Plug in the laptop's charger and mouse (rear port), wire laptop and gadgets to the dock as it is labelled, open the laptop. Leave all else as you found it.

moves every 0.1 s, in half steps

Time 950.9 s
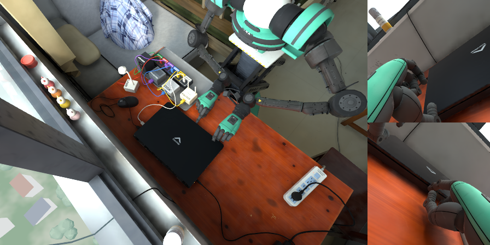C566 R517720356468588464441452436000t532578595i529611621m505540564r490538559l478537555e511695468 L531703320465585460556553564022t516479607i516427608m506456574r490460566l478461560e639649332

Ri499483504 L494546494
L491530489
Ri499483505 L492516491
hold
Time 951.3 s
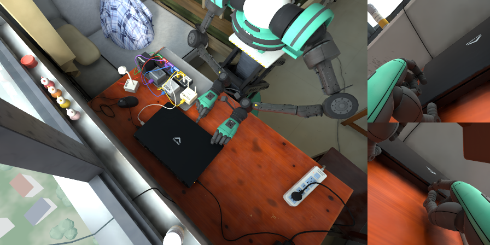C566 R517720356468588464441452436000t532578595i529611621m505540564r490538559l478537555e511695468 L530712319463583458555556562022t516479607i516427608m506456574r490460566l478461560e637652332

Ri499483505
Ri499482505
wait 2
L499500497
L499500496
Ri499481505
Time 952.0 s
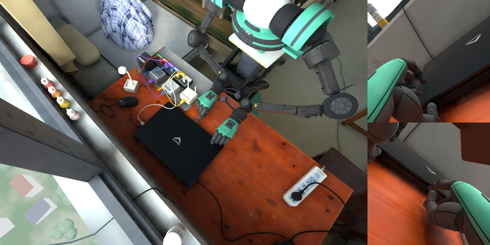C566 R517720356468588464441452436000t532578595i529611621m505540564r490538559l478537555e511695468 L530712318464583458555555562022t516479607i516427608m506456574r490460566l478461560e637652332

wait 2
L497500497
L495502494
L494500494
Ri499481504 L494500494
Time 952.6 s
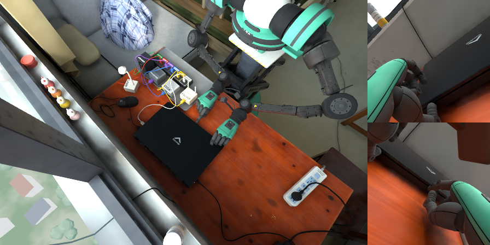C566 R517720356468588464441452436000t532578595i529611621m505540564r490538559l478537555e511695468 L530712318464583458555555562023t516479607i516427608m506456574r490460566l478461560e636652332

L494500492499500502500
Ri498480504 Lt500500499
Lt500499499
Ri499495501 L495498494
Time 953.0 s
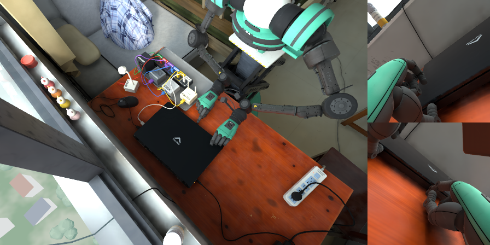C566 R517721356469588465441453435000t532578595i528598624m505540564r490538559l478537555e511695468 L530712317463583458555556563024t516481606i516427608m506456574r490460566l478461560e636652332

Ri499499500
Ri500501500 L495496494t500498500
Ri500502500 L495496494
L495494494
Ri500502500 Lt500497499
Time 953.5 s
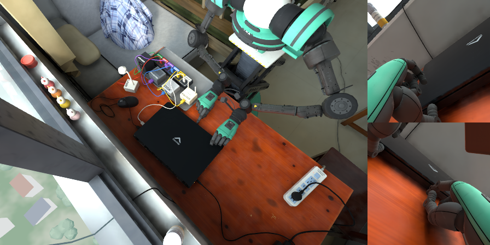C566 R517721357469589466440454434000t532578595i528601624m505540564r490538559l478537555e511695468 L530712317463583458555555563024t516481607i516427608m506456574r490460566l478461560e637652332

Ri500503500 L497494497
Ri500504499 L495494496
Ri500505499 L495492494t500496499
Ri500505499 Lt500496499
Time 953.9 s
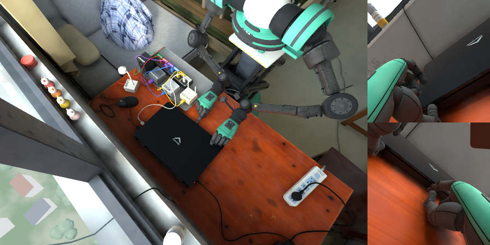C566 R517722357469589466440454434000t532578595i528607623m505540564r490538559l478537555e511695468 L529712317463583459555555563024t516481607i516427608m506456574r490460566l478461560e637652332

Ri501505498 L497492495t500495498
Rt500499500i501502499
Ri500500499
hold
hold
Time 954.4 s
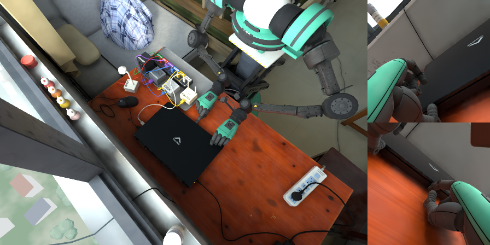C566 R517722356469589466440455434000t532578594i529610621m505540564r490538559l478537555e511695468 L529711317463583458555556562024t516481607i516427608m506456574r490460566l478461560e637652332

R502494501t501499501 Lt500495498
R503488503 Lt501494498
R501486503
R500488500 Lt501494497
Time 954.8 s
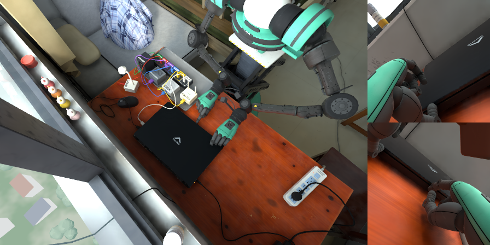C566 R517720357469589467440455434000t533577595i528610621m505540564r490538559l478537555e511695468 L529711317463583458555556562024t517481607i516427608m506456574r490460566l478461560e637652332

R499490497t500501500
R499492497 Lt500494497
R497496497
hold
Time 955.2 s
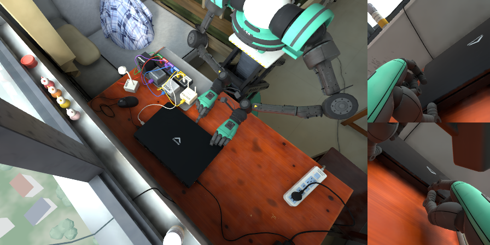C566 R517718356469589467440455434000t533578595i528610621m505540564r490538559l478537555e511695467 L530712317463583458555556562022t517479606i516427608m506456574r490460566l478461560e637652332

R498500499 L496492499
Ri500500501
hold
hold
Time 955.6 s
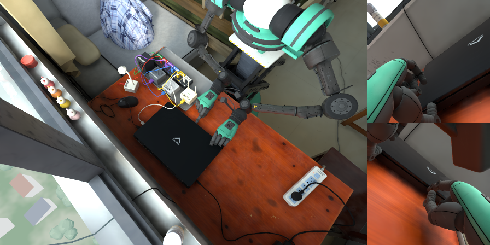C566 R517718356469589466440454434000t533578595i529609622m505540564r490538559l478537555e511695467 L529712317463583458555556562022t516479606i516427608m506456574r490460566l478461560e637652332

R498500499i501501499
Ri501502499
R499500497
R499500497 Lt501496497
R497498497
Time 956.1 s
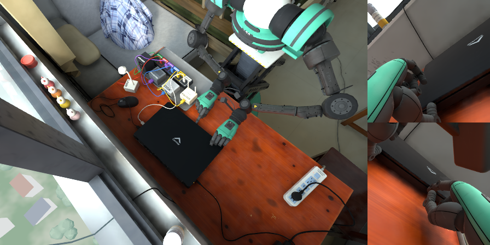C566 R516718356469589466440455434000t533578595i529608622m505540564r490538559l478537555e511695467 L529712317463583458555556562022t516479606i516427608m506456574r490460566l478461560e637652332

Ri500503498
R498500499
R500504500i500505498
R498506499 Lt501497497
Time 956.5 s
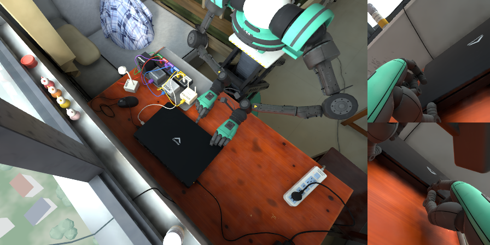C566 R516718356469589466440454434000t533578595i528608622m505540564r490538559l478537555e511695467 L529712317463583458555556562022t516479606i516427608m506456574r490460566l478461560e637652332

R498506499
R496506499i501505498
R498508499 Lt501497497
R497508501i502505498 Lt502497497
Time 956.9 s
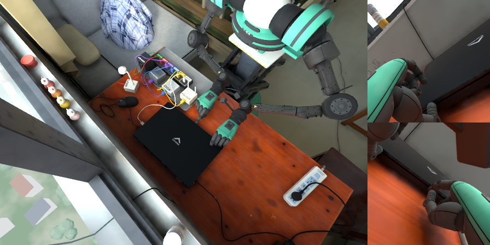C566 R517719356469589466441454434000t533578595i528611621m505540564r490538559l478537555e511695467 L529711317463583458555556562022t516479607i516427608m506456574r490460566l478461560e636652332

R496508501
R496508499
R498512499i502502499
R498514499i502501500 Lt502498496
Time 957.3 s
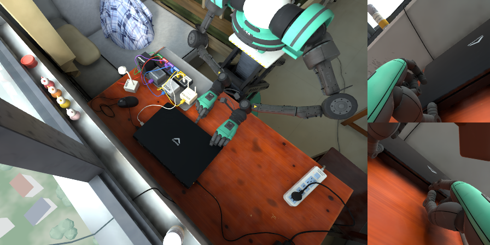C566 R516720356469588465441453435000t533578595i528614620m505540564r490538559l478537555e511695468 L529711316463583457555557562022t517479607i516427608m506456574r490460566l478461560e636652332

R498514499
R498512499
R498510499i502497501 Lt502498496
Ri502496502 Lt501499498
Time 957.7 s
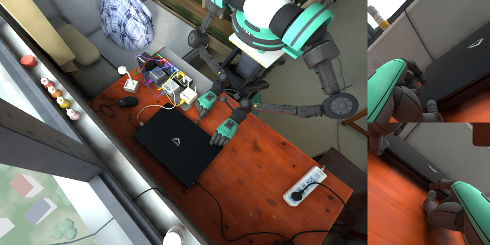C566 R516721356469588465441453435000t533578595i529617618m505540564r490538559l478537555e511695468 L529710317462582458554557562020t520476603i516427608m506456574r490460566l478461560e637652332

Ri502495502 Lt499502502
Lt497503503
Ri501493503 L504502499
Ri501492503 L509500499497500501500
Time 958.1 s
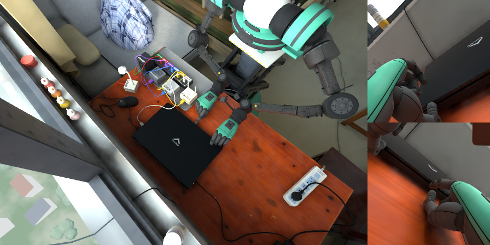C566 R516721356469588465440453435000t533578595i530618618m505540564r490538559l478537555e511695468 L529710317463583458554556562022t517479606i516427608m506456574r490460566l478461560e637652332

Ri501491504 L515502498494500505500
Ri500490504 L518508497492500506500
Ri500489504 L512510495492500506500
Ri499488505 L502508492494500505500
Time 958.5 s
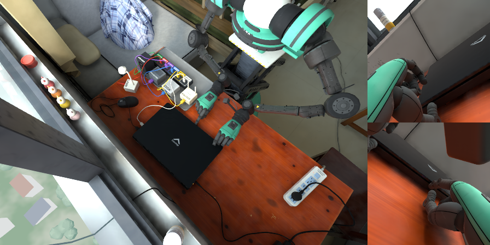C566 R516721356469588465440453435000t533578595i531616618m505540564r490538559l478537555e511695468 L532712316460579453552562559022t517479606i516427608m506456574r490460566l478461560e639652333

Ri499487505 L497506495
Ri499486505
Ri498486505 L498502499
Ri498485505
Ri498484505
R499510502i498483505 L499500497
R498512499i498483505 L495500496t500501500
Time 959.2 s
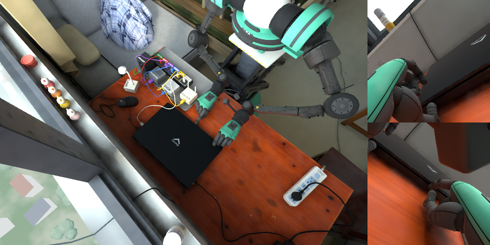C566 R516720355469588465441453435000t533578595i530615619m505540564r490538559l478537555e511695467 L532712316459579453552562559022t517479606i516427608m506456574r490460566l478461560e639653333

R494512498i498483505 L495500494
R495514496i498483505
R494516498i498483505 L497500495
R494518498i498483505
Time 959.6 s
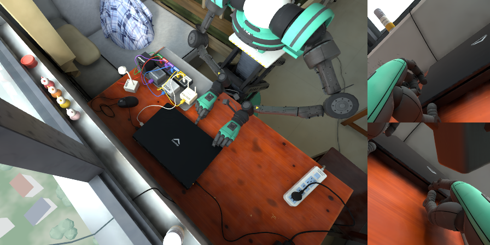C566 R516720355468588464441452435000t533578595i529613620m505540564r490538559l478537555e511695467 L531712315459578453552562559023t517480606i516427608m506456574r490460566l478461560e638653333

R496520501 L497498497
Ri498482505
Ri498482506 L497498497
R497520501
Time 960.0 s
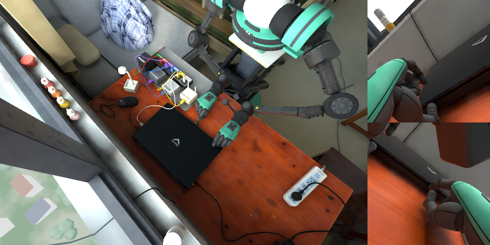C566 R516720354468587463441451435000t533578595i529613620m505540564r490538559l478537555e511695467 L531711315459578453552562559023t517480606i516427608m506456574r490460566l478461560e638653333

R497522501i498481506 L497498497
Ri498479506
R496520501 L499498497
Ri498478506 L499498497
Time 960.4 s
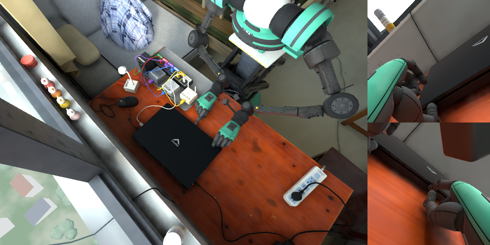C566 R516720354468587463441451436000t533578595i529613620m505540564r490538559l478537555e511695467 L531711315459578453552562559023t517480606i516427608m506456574r490460566l478461560e638653333

Ri498477506 L497496497
L497496497
Ri497476506
R497520501 L499496497
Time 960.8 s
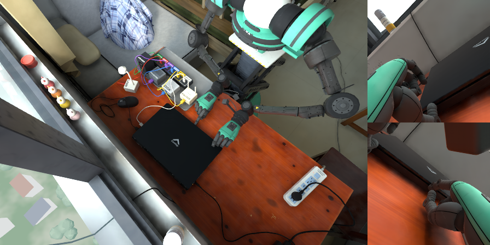C566 R515720354468587463441451436000t533578595i529613620m505540564r490538559l478537555e511695467 L531710314459578453552562559023t517480606i516427608m506456574r490460566l478461560e638652333

Ri497475506
L499496497
R496520501i497474506 L497498497
Ri497473506 L497496497
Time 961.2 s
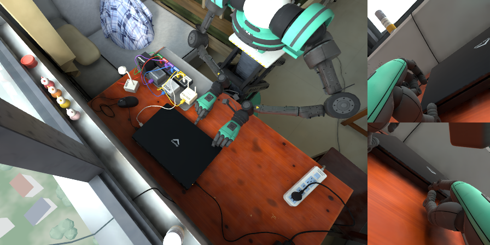C566 R515720354468587463441451436000t533578595i529612620m505540564r490538559l478537555e511695467 L530709314459578453552562559023t517480606i516427608m506456574r490460566l478461560e638652333

hold
Ri497473506
hold
Ri497472506
hold
L500502500500504500500
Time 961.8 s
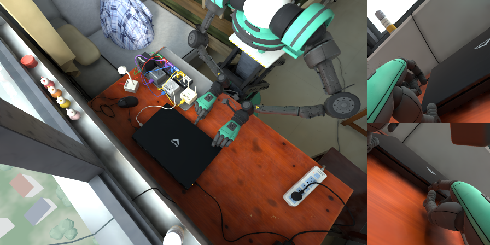C566 R515720354468587462441451436000t533578595i529611621m505540564r490538559l478537555e511695467 L530709314459578453552562559023t517480606i516427608m506456574r490460566l478461560e638652333

Ri497472505 L501502503500514500500
L503502505499524502500
Ri497471505 L505504506499530502500
L503508505500536500500
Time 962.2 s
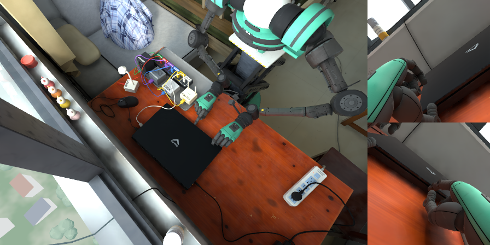C566 R515720354468587462441450436000t533578595i528611621m505540564r490538559l478537555e511695467 L531709316450578461561563548023t517480606i516427608m506456574r490460566l478461560e643649334

L496508505500538500500
L493510502500534500500
Ri498471505 L494510500500526500500
L495508496502516501500
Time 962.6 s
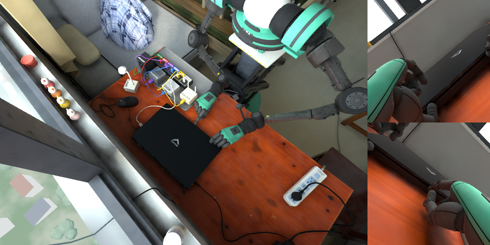C566 R515720354468587462441450436000t533578595i529610621m505540564r490538559l478537555e511695467 L530711317443577472570563533023t517480606i516427608m506456574r490460566l478461560e647647334

L497504497
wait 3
Ri497471505
L497502497
L497502495
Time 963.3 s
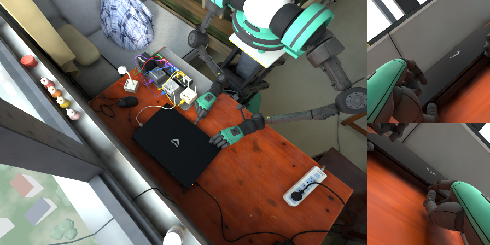C566 R515720354468587462441450436000t533578595i529610621m505540564r490538559l478537555e511695467 L529711317442577474570563533023t517480606i516427608m506456574r490460566l478461560e647647335

L495500494
hold
Ri497470505 L495500496
hold
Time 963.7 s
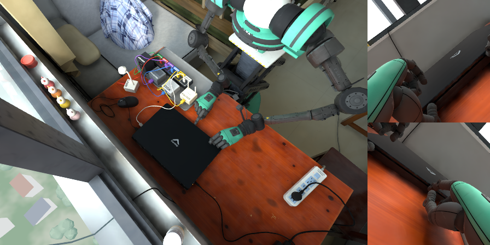C566 R515720354468587462441450436000t533578595i529610621m505540564r490538559l478537555e511695467 L529711316442577474570563533023t517480606i516427608m506456574r490460566l478461560e646647334

L497502495
L497502495
L495502496
L495500496t500499500
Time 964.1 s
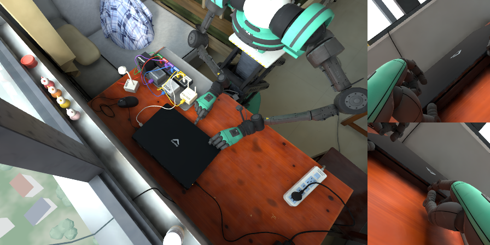C566 R515720354468587462441450436000t533578595i529610621m505540564r490538559l478537555e511695467 L529711316442577474570563533023t517480606i516427608m506456574r490460566l478461560e646647334

R499502497500500500500 L499502497
hold
R499498497i499492501 L500502500
Ri500502500
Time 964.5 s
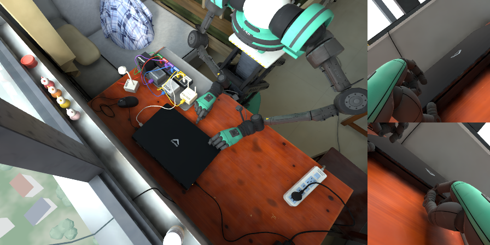C566 R515720353467586461441449437000t533578595i527587626m505540564r490538559l478537555e511695467 L528711315443578474570563533022t517479606i516427608m506456574r490460566l478461560e646647334

Ri500504500 Lt500501501
Ri500506499
Ri501507499
R499500502503500499500i501508499
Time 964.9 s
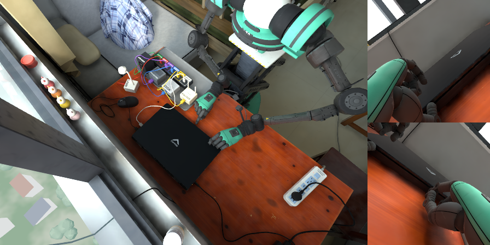C566 R515720354467587462441450436000t533578595i527594625m505540564r490538559l478537555e511695467 L528711315442577474570563533022t517479606i516427608m506456574r490460566l478461560e646647334

R501498504i501510498
R500496506502500501500i501511497 Lt499501501
R500496506i501510497
R499496504501500503500
